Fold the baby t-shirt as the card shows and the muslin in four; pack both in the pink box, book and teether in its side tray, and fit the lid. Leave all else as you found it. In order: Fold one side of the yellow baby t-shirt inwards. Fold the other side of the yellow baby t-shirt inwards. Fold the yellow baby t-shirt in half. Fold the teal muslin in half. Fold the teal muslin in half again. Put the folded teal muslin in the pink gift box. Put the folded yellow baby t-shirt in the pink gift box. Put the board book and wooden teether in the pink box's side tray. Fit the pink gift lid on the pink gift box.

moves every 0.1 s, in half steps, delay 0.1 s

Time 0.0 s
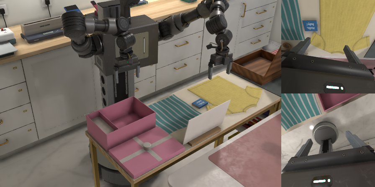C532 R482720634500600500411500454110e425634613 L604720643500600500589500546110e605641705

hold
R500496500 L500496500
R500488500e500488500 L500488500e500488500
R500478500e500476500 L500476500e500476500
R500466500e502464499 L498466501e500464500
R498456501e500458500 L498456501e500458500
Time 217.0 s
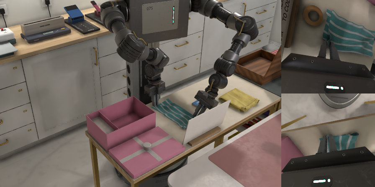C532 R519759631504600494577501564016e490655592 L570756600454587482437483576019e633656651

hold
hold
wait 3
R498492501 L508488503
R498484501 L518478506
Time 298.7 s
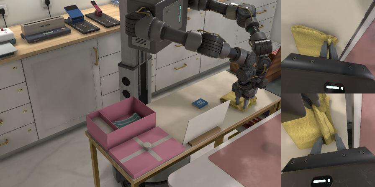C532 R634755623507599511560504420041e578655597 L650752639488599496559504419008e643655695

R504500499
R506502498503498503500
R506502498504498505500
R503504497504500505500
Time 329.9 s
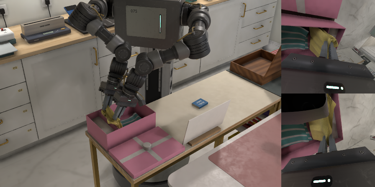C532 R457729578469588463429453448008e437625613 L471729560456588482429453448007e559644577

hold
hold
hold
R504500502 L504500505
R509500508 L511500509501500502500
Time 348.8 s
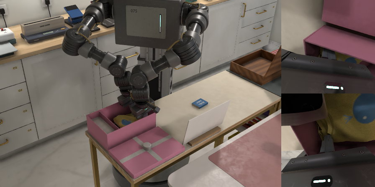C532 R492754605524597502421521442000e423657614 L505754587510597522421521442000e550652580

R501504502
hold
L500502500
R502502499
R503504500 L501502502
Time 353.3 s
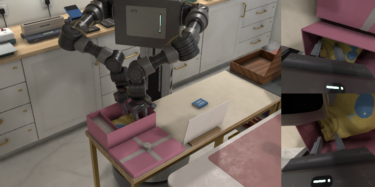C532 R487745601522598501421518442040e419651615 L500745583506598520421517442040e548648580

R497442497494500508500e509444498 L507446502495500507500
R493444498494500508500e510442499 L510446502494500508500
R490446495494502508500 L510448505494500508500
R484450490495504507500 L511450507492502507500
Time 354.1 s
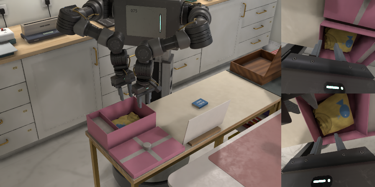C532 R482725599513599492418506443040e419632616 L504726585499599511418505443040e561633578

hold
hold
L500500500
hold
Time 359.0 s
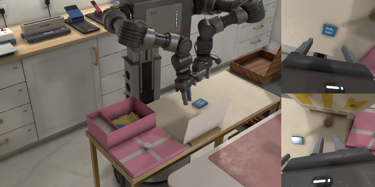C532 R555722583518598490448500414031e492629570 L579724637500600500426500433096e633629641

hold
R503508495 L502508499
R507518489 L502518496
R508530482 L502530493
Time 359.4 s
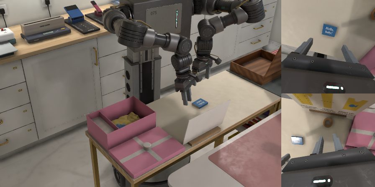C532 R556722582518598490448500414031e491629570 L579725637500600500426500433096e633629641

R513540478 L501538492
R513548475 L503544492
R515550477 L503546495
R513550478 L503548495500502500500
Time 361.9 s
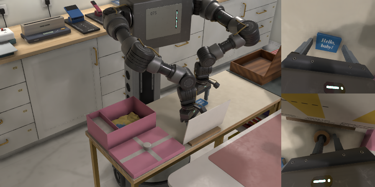C532 R562758572518598489448500415031e499656572 L580758634500600500425500434096e632658639

L500504500498498501500
hold
hold
hold
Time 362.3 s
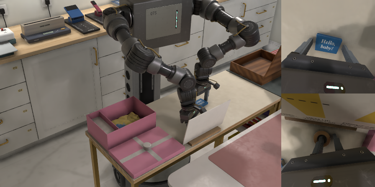C532 R562759572518598489447500415031e499657572 L580759634500600500426499433096e633659640

R499498498498500501496 L500498500500500500496
hold
L500500500
R501500502500500500496 L498500501500500500496
hold
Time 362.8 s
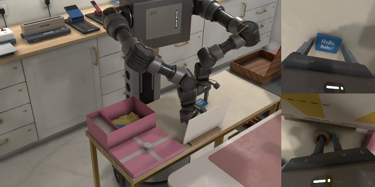C532 R562759572517598488447499415027e499657572 L580758634500600500426499433092e633658640

R500500500500500500496 L500500500500500500496
hold
R498500501500500500496 L500500500500500500496
hold
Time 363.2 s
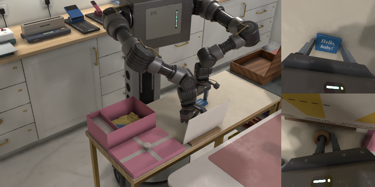C532 R562759572517598488448499415021e499657572 L580759634500600500426499433084e633658640

R500500500500500500496 L500500500500500500496
L500500500
L500500500500500500496
hold
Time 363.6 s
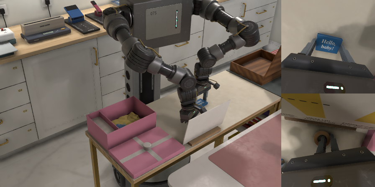C532 R562759572517598489448499415015e499657572 L580759634499600500426499433075e633659640

R500500500500500500496 L500500500500500500496
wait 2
R497488503 L500494500
R494474505502500499500e496476495 L500490500
R492460507 L500484500
R491456508502498499500 L500482500502502499500
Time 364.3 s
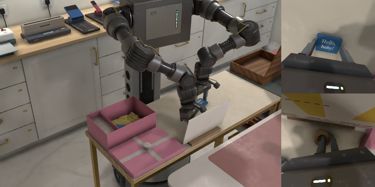C532 R562756573518598489447500415015e499655571 L580757634499600500426499433074e633658639

R488454510500490500500 L500476500
R485456510500484500500 L499474498
R481456511500476500500 L502472499
R478456514501472502500 L503468497
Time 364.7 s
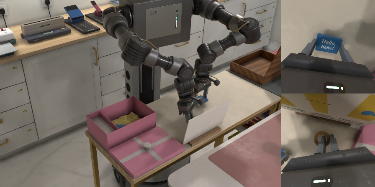C532 R559746574519598490454500411015e495648570 L580753633500600500425500434074e633654639

R476458515501468502500 L502466496500504500500
R476460515500466500500 L500466494500506500500
R476466512500464500500e468464493 L502466490500508500500
R478468508500464500500e476466497 L501464486502510499500
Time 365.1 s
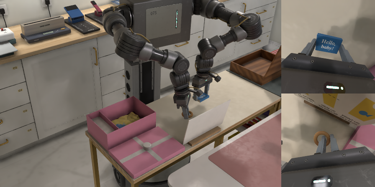C532 R554738577520598495475500403015e489641568 L581746632500600500423500436074e633649639

R481474506500466500500e476472497 L503466482502512499500
R484474503500466500500 L503468479500510500500
R486476502500466500500 L503468476500510500500
R489476502500466500500 L503468476500510500500
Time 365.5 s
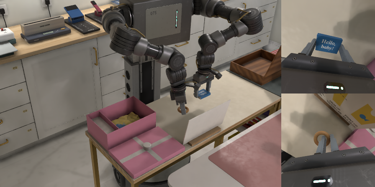C532 R551733578521598500500500400015e484635567 L581739629500600501419501441074e633642639

R489478502501466502500 L502470475500512500500
R489480499500466500500 L502472475500510500500
R489480499500466500500 L503474473500510500500
R490480501500466500500 L503474473500510500500
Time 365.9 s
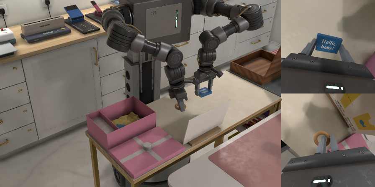C532 R548728579520598505524500403015e481631567 L581733623501600501415501448074e633637639

R490480501500466500500e495476504 L502476475498512501500
R490484501500466500500 L502476472498512501500
R490486501500466500500 L504476470500512500500
R490486498500466500500 L504478470500512500500
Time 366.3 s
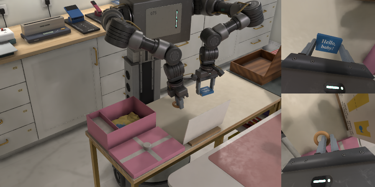C532 R546725579519598510546500411015e479627568 L582728618500600500411500455074e632633639

R492488497500466500500 L504480470500512500500
R493490498500468500500 L504482470500512500500
R494494500500472500500 L503484473500510500500e486480496
R494496500500476500500 L502486475499510498500
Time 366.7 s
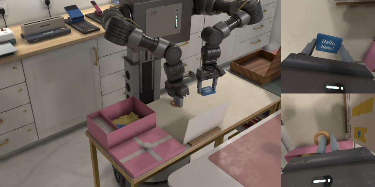C532 R545722578516598514565500424015e479625568 L583725612500600501407500463074e631630639

R496496498500478500500 L502488477499508498500
R496498498500482500500 L503492482500506500500
R499498498500486500500 L502494487500506500500
R500500500500490500500 L502496490
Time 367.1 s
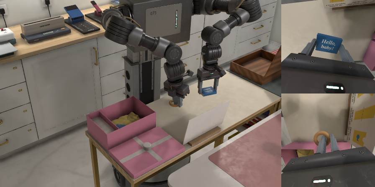C532 R544722578514598516575500434015e479624569 L583722608500600500405501467074e629627638

R500500500500494500500 L500496494500502500500
L500498497
hold
hold
hold
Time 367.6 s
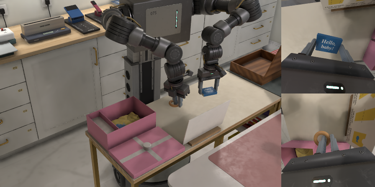C532 R544722578513598517578500437015e480624569 L583722606500600500405501469074e628627638

B500500495
B500500485
B500500473
R496498498 L496498498 B500500463
B500500453
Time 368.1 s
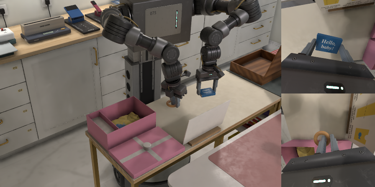C532 R539722577514598516575500434015e474624570 L580722604500600500404500473074e625627634

R496500501 B500500444
L497500500 B500500436
R497500500 B500500431
R497498500 L497500500500502500500 B500500426
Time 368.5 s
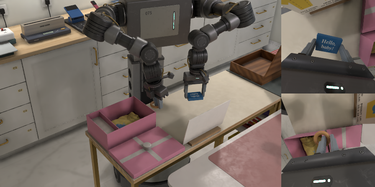C532 R518722575516598513564500423015e453624579 L562722595500600500401500488074e612627617

B500500422
B500500420
B500500420
B500500419
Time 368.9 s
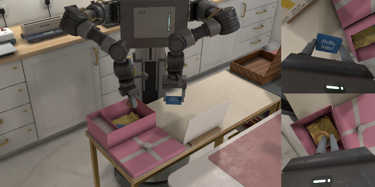C532 R488722577519598509545500411015e426623596 L536722587501600500401500512074e590627597

B500500422
B500500427
B500500433
B500500439
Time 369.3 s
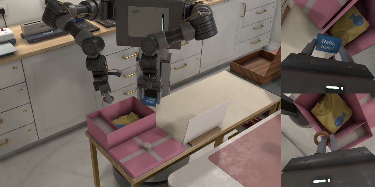C532 R459722587521598505523500403015e403623620 L508722586501600500406501534074e563627583

R503500500 B500500447
L503498500 B500500456
B500500466
L504500499 B500500477
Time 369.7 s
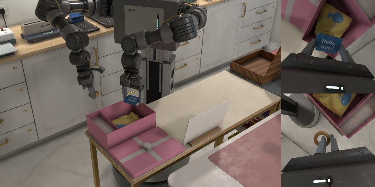C532 R441722598521598501507500400015e391624639 L489722588501600500413501549074e543627577

R504500499 B500500487
L504500499500498500500
hold
R502498499
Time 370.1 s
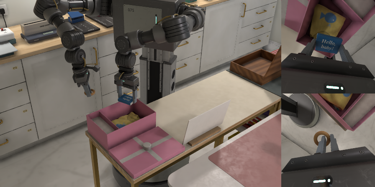C532 R437722601521598500502500400015e388624645 L484722590501600500415501553074e537627576

hold
hold
hold
hold
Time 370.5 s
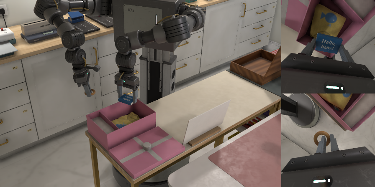C532 R437722601521598500502500400015e388624644 L484722590501600500415501552074e537627576

L495500491500502500500
L489500481500506500500
L480500470500510500500
L473500462500512500500
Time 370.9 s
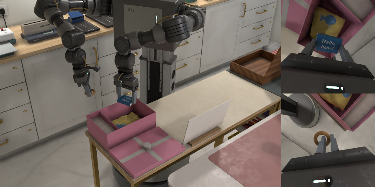C532 R437722601521598500502500400015e388624644 L483722587501600500416501555074e537627576

L468500454498514501500
L467502449498516501500
L464502449498516501500
L463502450501516502500
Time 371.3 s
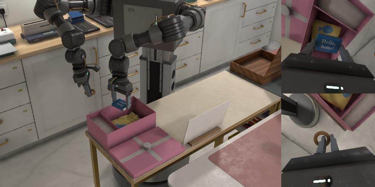C532 R437722601521598500502500400015e388624644 L476722578501600500422501563074e532627578

L463504450501516502500
L463506450498516501500
L464512452497516500500
L464516455498516501500
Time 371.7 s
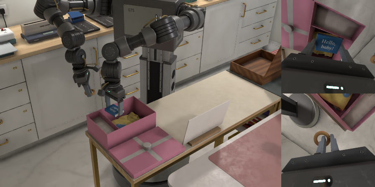C532 R437722601521598500502500400015e389624644 L468723568500600500430500571074e525629581

L465520456500516500500
L469520461500514500500
L475518471498510501500
L482512479498506501500
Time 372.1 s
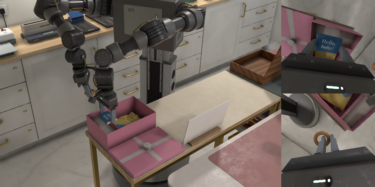C532 R437722601521598500502500400015e389624644 L462727559500600501438500578074e515635586

L491506489
hold
hold
hold
L500506500500502500500
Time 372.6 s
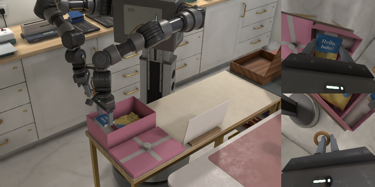C532 R437722601521598500502500400015e388624644 L460729557500600500439500579074e511638589

L498512501
L500520503
L500524503
L500528500
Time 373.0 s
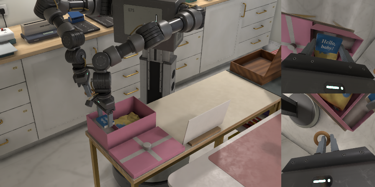C532 R437722601521598500502500400015e388624644 L460731558500600500440500580074e510639589

L500528500
L500530500e495532504
L500528500e495534504
L500522500
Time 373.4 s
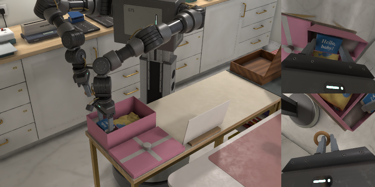C532 R437722601521598500502500400015e388624644 L460737558500600500440500580074e510644589

L501516502
hold
L500502500
L500500500
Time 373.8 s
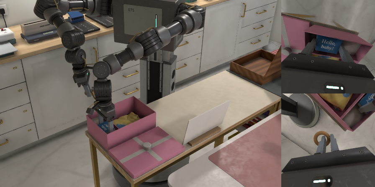C532 R437722601521598500502500400015e388623644 L460740558500600500440500580074e509648590

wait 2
L500500500
L500504500499498498500
L500506500
L500506500
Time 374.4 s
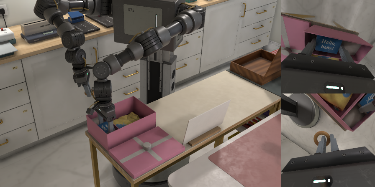C532 R437722601521598500502500400015e388623644 L460741558500600500440500580074e509648590

L500504500
L500504500
L500504500
L500504500
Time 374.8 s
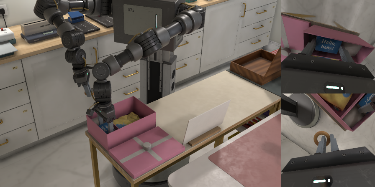C532 R437722601521598500502500400015e388623644 L459742558501600500439501579074e508649590

L500500500
hold
hold
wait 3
L501500502500500500510
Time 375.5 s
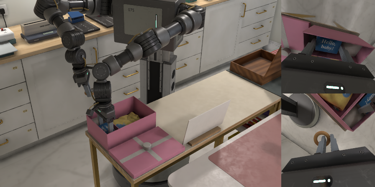C532 R437722601521598500502500400015e388624644 L459742558501600500439501579074e508649591

L501500502501500502507
hold
hold
L500498500
